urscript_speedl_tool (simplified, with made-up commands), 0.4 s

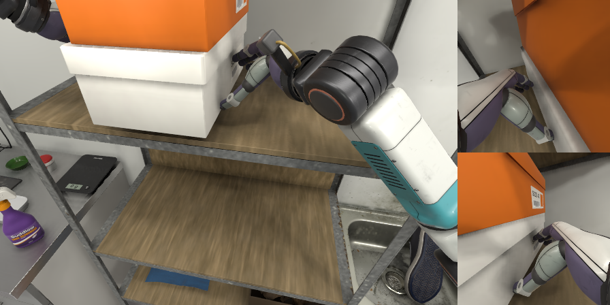R 10 177 437, -69 60 41, 21 -37 90, 93, tips 17 -12 122, 22 97 121, 4 105 123, -13 106 120, -28 101 98. L -200 170 478, 53 85 -6, -19 5 -98, 93, tips 16 12 122, 22 -101 120, 4 -105 123, -12 -106 119, -28 -102 98. Camera 720, 0 62 78, 100 0 0

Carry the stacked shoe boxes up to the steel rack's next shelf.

right: speedl(in_tool([-0.078, 0.075, -0.013, -0.03, 0.03, 0.02]), a=5)
right: rq_move(27)
right: set_thumb([-0.005, 0.000, 0.000])
right: set_index([-0.002, 0.005, -0.002])
right: set_middle([0.000, 0.000, 0.000])
right: set_ring([0.000, 0.000, 0.000])
right: set_little([0.000, 0.000, 0.000])
left: speedl(in_tool([0.037, -0.096, 0.053, -0.01, -0.04, 0.03]), a=5)
left: rq_move(23)
left: set_thumb([0.000, 0.000, 0.000])
left: set_index([0.000, 0.000, 0.000])
left: set_middle([0.000, 0.000, 0.000])
left: set_ring([0.000, 0.000, 0.000])
left: set_little([0.000, 0.000, 0.000])
